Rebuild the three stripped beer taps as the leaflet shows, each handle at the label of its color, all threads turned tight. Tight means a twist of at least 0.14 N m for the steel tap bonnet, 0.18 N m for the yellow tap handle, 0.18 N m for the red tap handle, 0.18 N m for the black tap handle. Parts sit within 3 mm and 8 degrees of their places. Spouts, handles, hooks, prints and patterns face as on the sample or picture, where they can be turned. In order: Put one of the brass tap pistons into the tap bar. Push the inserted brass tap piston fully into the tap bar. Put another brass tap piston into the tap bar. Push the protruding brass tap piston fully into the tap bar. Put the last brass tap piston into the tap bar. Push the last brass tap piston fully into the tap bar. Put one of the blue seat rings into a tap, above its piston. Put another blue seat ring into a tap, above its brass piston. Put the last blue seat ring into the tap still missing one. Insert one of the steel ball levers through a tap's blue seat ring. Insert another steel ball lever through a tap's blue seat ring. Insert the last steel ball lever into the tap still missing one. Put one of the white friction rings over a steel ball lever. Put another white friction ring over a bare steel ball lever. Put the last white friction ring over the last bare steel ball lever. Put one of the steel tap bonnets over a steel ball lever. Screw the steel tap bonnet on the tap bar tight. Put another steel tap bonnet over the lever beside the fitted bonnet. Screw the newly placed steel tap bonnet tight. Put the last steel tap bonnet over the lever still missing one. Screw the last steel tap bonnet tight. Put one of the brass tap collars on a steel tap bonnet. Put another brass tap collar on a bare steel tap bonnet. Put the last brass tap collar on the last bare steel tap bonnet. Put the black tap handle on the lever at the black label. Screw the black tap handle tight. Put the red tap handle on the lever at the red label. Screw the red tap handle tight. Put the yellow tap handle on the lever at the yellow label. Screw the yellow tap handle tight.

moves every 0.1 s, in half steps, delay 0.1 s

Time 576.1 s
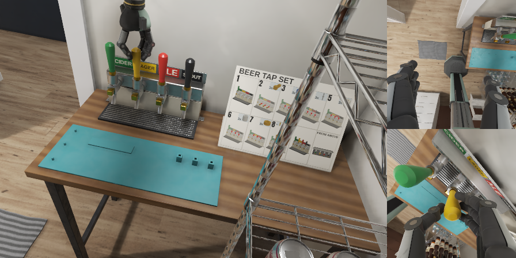C542 R464600449499600499578501562025t500480645i523515646m500522647r477515645e480511379 L357535439499600499599501483126t500576645i523426647m500426647r477426647e302454385

R499498497t500502500i500499500m500497500r500501500
R499498497500498500500t500499500i500501500m500501500
R499498497500496500500i500502500r500502500
R501498498500490500500t500498500m500501500r500502500
R501498498500474500500i500503500r500502500e487494508
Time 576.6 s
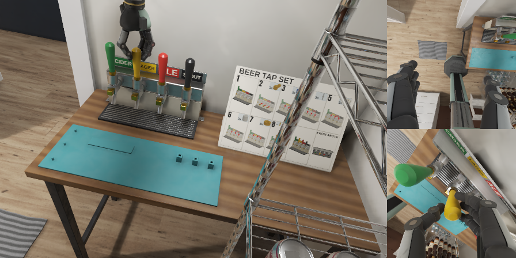C542 R464600449499600499576501565029t500478645i523516646m500524648r477516645e480511379 L356535439499600499599501483126t500576645i523426647m500426647r477426647e302454385

R499498497500456500500t500496500i500504500m500503500r500504500
R499498497500430500500t500493500i500509501m500505500r500508501
R501498498500408500500i500509501m500504499r500509501e487482505
R501498498500396500500m500501499r500507501
